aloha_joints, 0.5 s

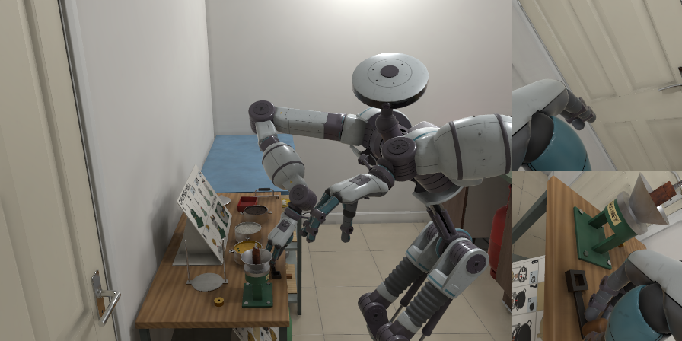R joints 128 29 -127 135 27 -68 77, 545 -5 834, 23 -25 -94, 72 70 -1, 15, tips 21 41 153, 34 75 155, 9 78 155. L joints 74 127 -39 143 -127 47 -92, 505 510 1197, 41 9 -91, -80 -45 -41, 119, tips 21 14 152, 30 -130 154, 6 -130 154. Torso joints 419. Base. Camera 791 1395 1683, -13 -93 -33, -99 15 -3
[1.289, 2.221, -0.682, 2.490, -2.222, 0.814, -1.611, 1.00, 0.021, 0.014, 0.152, 0.030, -0.130, 0.154, 0.006, -0.130, 0.154, 2.241, 0.509, -2.217, 2.353, 0.473, -1.179, 1.338, 0.12, 0.021, 0.041, 0.153, 0.034, 0.075, 0.155, 0.009, 0.078, 0.155, 0.419, 0.000, 0.000, 0.000]

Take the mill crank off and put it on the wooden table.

[1.275, 2.224, -0.676, 2.482, -2.201, 0.787, -1.648, 1.00, 0.021, 0.013, 0.152, 0.030, -0.130, 0.154, 0.006, -0.130, 0.154, 2.239, 0.511, -2.217, 2.352, 0.470, -1.178, 1.338, 0.21, 0.021, 0.034, 0.153, 0.034, 0.082, 0.155, 0.009, 0.084, 0.155, 0.419, 0.000, 0.000, 0.000]
